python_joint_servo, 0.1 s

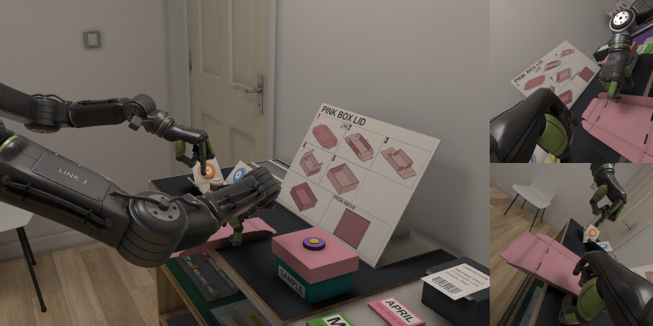R joints 57 25 -62 62 104 -60 -67, 553 -52 842, 2 22 -97, 9 97 23, 24, tips 16 19 107, 17 73 107, 6 43 71, -10 41 60, -22 40 55. L joints 52 45 -57 102 55 -42 17, 561 111 943, 23 -27 -94, -77 54 -34, 0, tips 21 -44 80, 17 -48 124, 6 -43 75, -10 -40 66, -23 -39 59. Torso joints 432. Base. Camera 118 -986 1362, 43 84 -32, 89 -46 0
right.servo_j([0.999, 0.431, -1.089, 1.086, 1.807, -1.050, -1.176])
right.gripper.move(0.024)
right.move_thumb(0.016, 0.019, 0.107)
right.move_index(0.017, 0.073, 0.107)
right.move_middle(0.006, 0.043, 0.071)
right.move_ring(-0.010, 0.041, 0.060)
right.move_little(-0.022, 0.040, 0.055)
left.servo_j([0.909, 0.791, -1.001, 1.785, 0.969, -0.729, 0.302])
left.gripper.move(0.000)
left.move_thumb(0.021, -0.044, 0.080)
left.move_index(0.017, -0.048, 0.124)
left.move_middle(0.006, -0.043, 0.075)
left.move_ring(-0.010, -0.040, 0.066)
left.move_little(-0.023, -0.039, 0.059)
torso.move(0.432)
base.move(0.000, 0.000, 0.000)

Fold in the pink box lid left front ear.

right.servo_j([1.036, 0.477, -1.071, 1.156, 1.807, -1.092, -1.112])
right.gripper.move(0.023)
right.move_thumb(0.016, 0.021, 0.106)
right.move_middle(0.006, 0.044, 0.073)
right.move_ring(-0.010, 0.040, 0.066)
right.move_little(-0.021, 0.039, 0.059)
left.move_thumb(0.021, -0.045, 0.080)
left.move_index(0.017, -0.047, 0.125)
left.move_middle(0.007, -0.043, 0.075)
